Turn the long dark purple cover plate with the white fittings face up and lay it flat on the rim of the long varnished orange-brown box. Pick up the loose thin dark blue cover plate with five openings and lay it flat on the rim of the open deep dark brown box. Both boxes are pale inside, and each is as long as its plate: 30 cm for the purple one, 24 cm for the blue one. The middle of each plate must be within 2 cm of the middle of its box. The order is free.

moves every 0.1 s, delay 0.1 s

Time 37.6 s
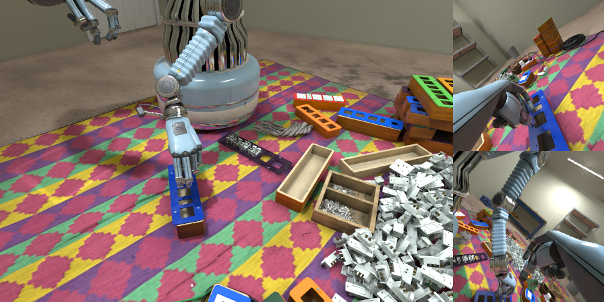C538 R421540419529595487592469477030t516566627i525612627m506612628r491562572l480560563e340461475 L468619379498600501465499594017t516428626i526395627m507395627r491437571l480440563e498528458

L500493500
hold
hold
hold
hold
R499496501 L504501502500498501500t500505502i500489500m500489500
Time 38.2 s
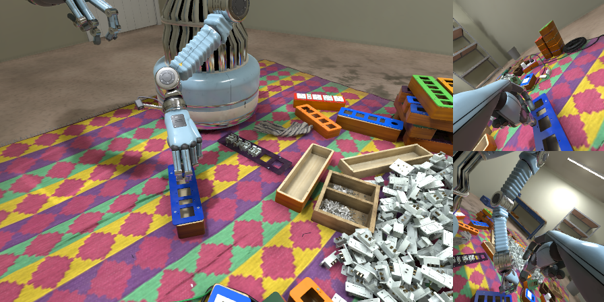C538 R421540419529595487592469477030t516566627i525612627m506612628r491562572l480560563e340461475 L468616378498600500465499594016t516427627i526395627m507395627r491437571l480440563e500528459

R497491502 L509502504500494501500t500514502i500482500m500482500e506500500
R495485502 L517503506500490500500t500514501i500484500m500484500e509499496
R494483502 L524503508500486500500t500509500e511499495
R496484503 L530503511500483501500t500509500e512499496
R497489502 L532504512501482501500t500504499e510499499
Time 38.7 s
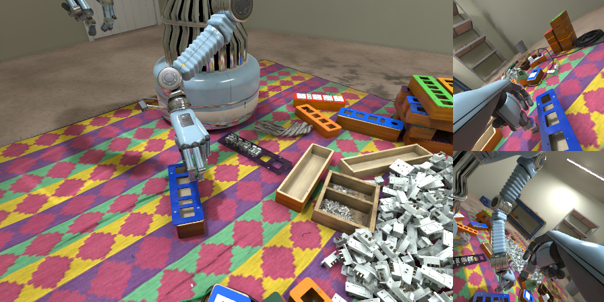C538 R419533419528595487592469477030t516566627i525612627m506612628r491562572l480560563e338454478 L476617382497600500449499586050t516443630i526377627m507377627r491437571l480440563e504528457

R498495501 L531504513501481501500t500501498e507500502
L530504514501481500500e507500501
L529504517501481500500e506500503
R500500500 L527504519501481500500e504500506
L526504520500481501500e505499503
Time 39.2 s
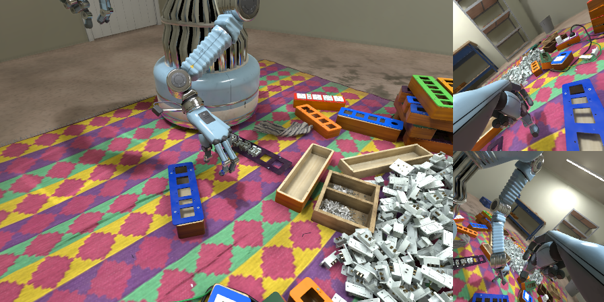C538 R418530420529595487592469477030t516566627i525612627m506612628r491562572l480560563e338453479 L492618389496600500424497565053t516446628i526376627m507376627r491437572l480440563e507528458

L525504520500481501500e506499502
L524504521501481500500
L522504523501481500500
L519504524501482501500
L518504524501482500500
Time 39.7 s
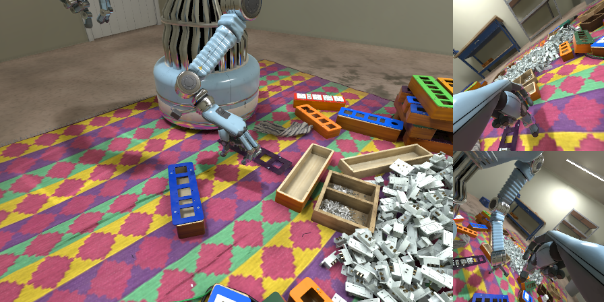C538 R418530420529595487592469477030t516566627i525612627m506612628r491562572l480560563e338453479 L505620401494600498406495534053t516445628i526376627m507376627r491437572l480440563e509528461

L517504525501481500500
L515504526500481501500
L514504526500481500500
L512504526501481500500
L509504526501481501500
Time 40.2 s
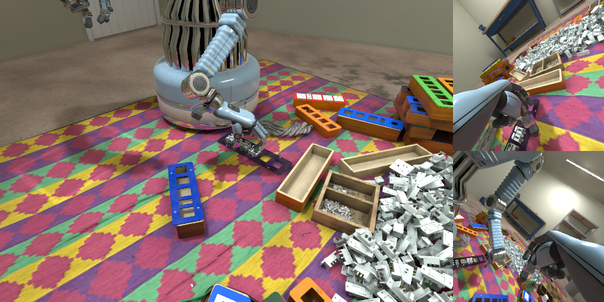C538 R418530420529595487592469477030t516566627i525612627m506612628r491562572l480560563e338453479 L514621415494600497400494498053t516445628i526376627m507376627r491437572l480440563e508528466

L507504527500481501500
L506504527500482500500
L505503526501482500500e500500506
L502503526501481501500
L501504524501481501500
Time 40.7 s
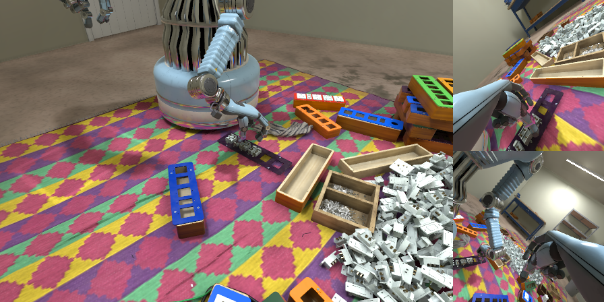C538 R418530420529595487592469477030t516566627i525612627m506612628r491562572l480560563e338453479 L518623431494600495409493460053t516445628i526376627m507376627r491437572l480440563e506528471

L499504524501481501500
L497504523500482501500
L497507522500484500500
L497511518501486500500
L498516512501490501500
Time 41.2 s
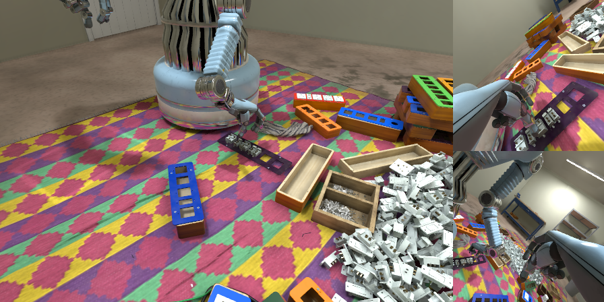C538 R418530420529595487592469477030t516566627i525612627m506612628r491562572l480560563e338453479 L517625442494600494426492434053t516445628i526376627m507376627r491437572l480440563e504528473

L499519506500495501500
L500517503500498500500
L500512500
hold
L500502500
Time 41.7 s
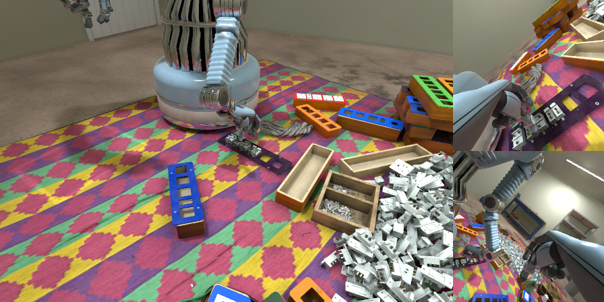C538 R418530420529595487592469477030t516566627i525612627m506612628r491562572l480560563e338453479 L516633446494600494433492426053t516445628i526376627m507376627r491437572l480440563e501528467

hold
hold
L500505500
L500508500
L500512500t500497500i500502500m500502500r500500499l500500499
L500515500t500499500i500501500m500501500r499500500l501500500
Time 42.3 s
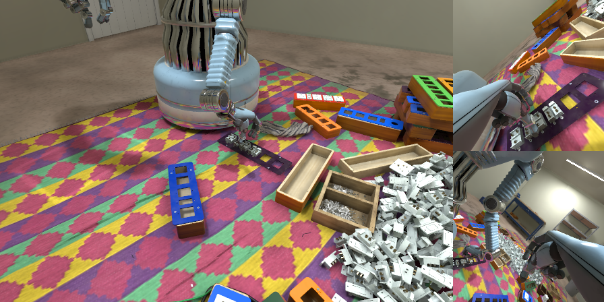C538 R418530420529595487592469477030t516566627i525612627m506612628r491562572l480560563e338453479 L516635446494600494433492427053t516445628i526376627m507376627r491437572l480440563e501528464

L499516499t500496500i500503500m500503500r500500499l501500499
L499514500t500499500i500501500m500501500r500500501l501500500
L500510500
L501506499t500501500
L500504499
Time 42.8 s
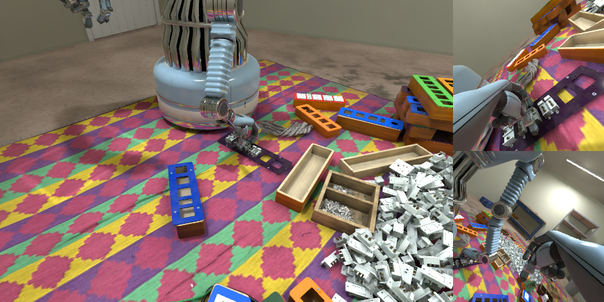C538 R418530420529595487592469477030t516566627i525612627m506612628r491562572l480560563e338453479 L516641446494600494433492427048t516443628i526379627m507379627r491437572l480440562e497527452

hold
hold
Lt500495499i500505500m500505500
hold
Lt500495499i500505500m500505500
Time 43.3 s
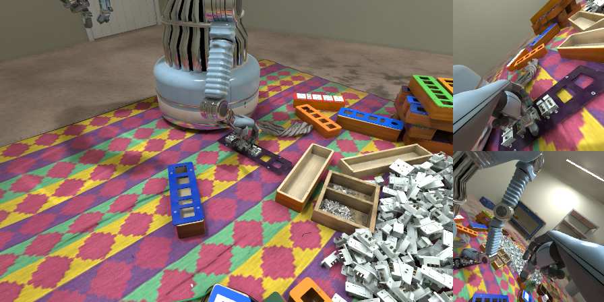C538 R418530420529595487592469477030t516566627i525612627m506612628r491562572l480560563e338453479 L516642446494600494433492426043t516441627i526381627m507381627r491437572l480440562e496527450

Lt500495499i500505500m500505500
Lt500501500i500505500m500501500
L500502500t500502500i500505500m500499500
Lt500497500i500501500m500502500r500500499
Lt500489499i499504500m500506499r500500497l500500497
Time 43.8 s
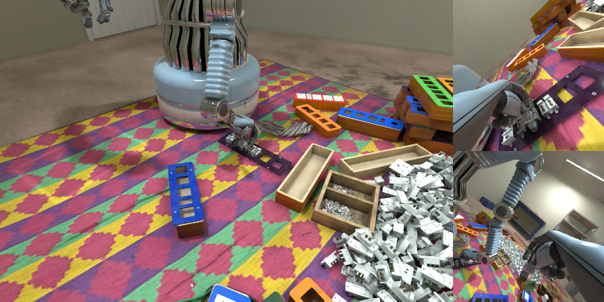C538 R418530420529595487592469477030t516566627i525612627m506612628r491562572l480560563e338453479 L516642446494600494433492426036t516437627i526387627m507384627r491437572l480440562e496527450

Lt501484498i499506499m500509498r500501496l501500496
Lt501489498i499506499m500506498r500500496
Lt501489498i499507499m500507499r500500496l501500496
Lr499500496
Lr499500496l501500497
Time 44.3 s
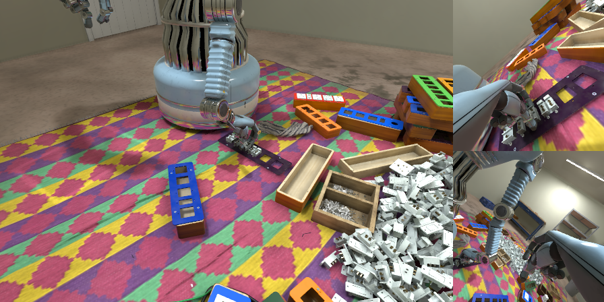C538 R418530420529595487592469477030t516566627i525612627m506612628r491562572l480560563e338453479 L516642446494600494433492427031t516434626i526386627m507386627r491438567l480439558e496527450

Lr499500496l500500497
hold
Lr500500496l500500497
hold
Lr500499498l500499498
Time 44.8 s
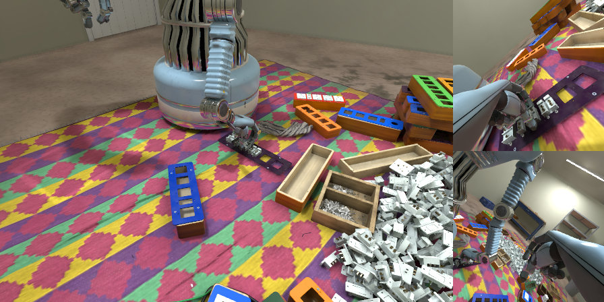C538 R418530420529595487592469477030t516566627i525612627m506612628r491562572l480560563e338453479 L516642446494600494433492427031t516434626i526386627m507386627r491439561l479439554e496527450

hold
Lr499498499l500499498
L500500500
L500496500
L501488498t501490499r500498499
L501481496
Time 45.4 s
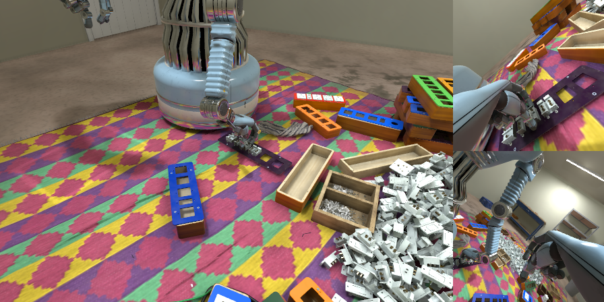C538 R418530420529595487592469477030t516566627i525612627m506612628r491562572l480560563e338453479 L516640446494600494433492426031t516434626i526386627m507386627r490437559l478438551e498527454

L503474494t501489499
L503469493t501487498i499508499m499508498
L503474494t501486498i499509499m499509498
L502484496t501485497i499510498m499510497
L501493498
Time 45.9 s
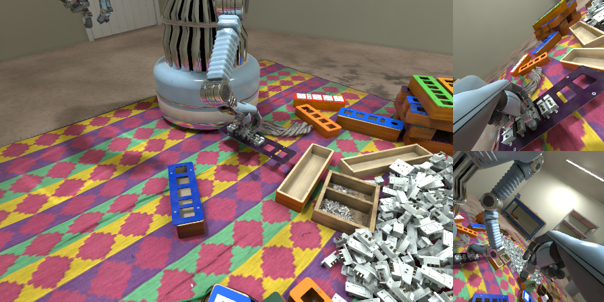C538 R418530420529595487592469477030t516566627i525612627m506612628r491562572l480560563e338453479 L517626443494600494433491426031t516433627i526386627m506386627r491436558l478438550e503528471

hold
hold
hold
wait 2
L501500499
hold
